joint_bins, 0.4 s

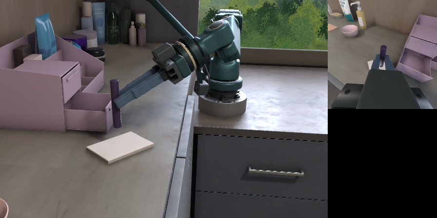R joints -44 59 45 -65 59 91, 501 206 98, 83 -27 -48, -32 -95 -3, 15. Camera 889 829 369, -58 -73 -37, -79 62 1

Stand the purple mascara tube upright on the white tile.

127 131 137 118 123 141 42
